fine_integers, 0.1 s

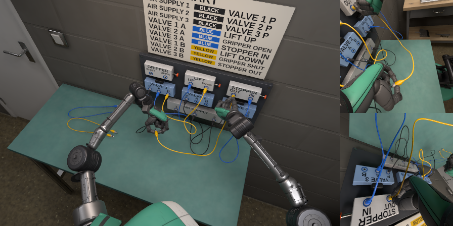R 718 -59 343, 100 -1 -1, -1 59 -81, 0, tips 15 43 124, 24 56 125, 6 50 125, -10 43 56, -22 41 51. L 529 212 221, -45 6 -89, -47 84 29, 2, tips 18 -34 106, 19 -57 108, 6 -45 63, -10 -42 57, -22 -42 51. Base. Camera 42 -32 1104, 56 20 -80, 34 -94 -1
71763,-5861,34329,-7385,14567,-7373,0,1509,4327,12410,2369,5638,12530,601,4955,12496,-1015,4331,5580,-2180,4150,5130,52874,21246,22102,7509,-25966,-2625,202,1811,-3387,10629,1874,-5719,10768,643,-4458,6320,-968,-4214,5666,-2184,-4155,5141,0,0,0

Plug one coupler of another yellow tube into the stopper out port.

71680,-6020,34388,-7333,14520,-7393,0,1620,5526,11883,2187,4903,12257,579,4391,12192,-1029,4363,5552,-2101,4061,5215,53004,21228,22031,7502,-25951,-2631,0,1872,-3722,10432,1890,-5386,10576,644,-4465,6322,-981,-4161,5721,-2127,-4074,5198,37,5,2
